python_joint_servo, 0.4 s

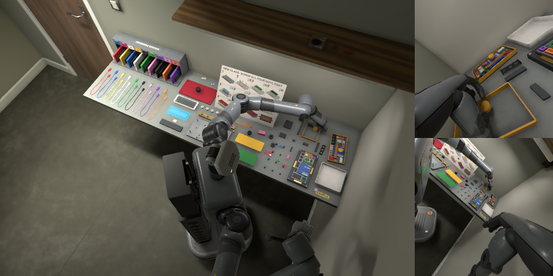R joints 95 141 -62 125 -44 91 144, 276 -317 1179, -4 -24 -97, 65 73 -21, 96, tips 17 -13 122, 29 106 123, 6 107 125, -18 107 121. L joints 44 57 -42 82 75 -53 -8, 688 288 823, 0 0 -100, -84 54 0, 17, tips 17 -23 107, 26 -69 109, 6 -44 75, -13 -40 66. Torso joints 578. Base. Camera 14 -427 2304, 2 48 -88, 98 -20 -8
right.servo_j([1.666, 2.468, -1.077, 2.175, -0.774, 1.596, 2.510])
right.gripper.move(0.096)
right.move_thumb(0.017, -0.013, 0.122)
right.move_index(0.029, 0.106, 0.123)
right.move_middle(0.006, 0.107, 0.125)
right.move_ring(-0.018, 0.107, 0.121)
left.servo_j([0.774, 1.002, -0.739, 1.438, 1.317, -0.928, -0.145])
left.gripper.move(0.017)
left.move_thumb(0.017, -0.023, 0.107)
left.move_index(0.026, -0.069, 0.109)
left.move_middle(0.006, -0.044, 0.075)
left.move_ring(-0.013, -0.040, 0.066)
torso.move(0.578)
base.move(0.000, 0.000, 0.000)

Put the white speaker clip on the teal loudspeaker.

right.move_index(0.029, 0.106, 0.124)
left.gripper.move(0.009)
left.move_thumb(0.017, -0.027, 0.108)
left.move_index(0.025, -0.061, 0.109)
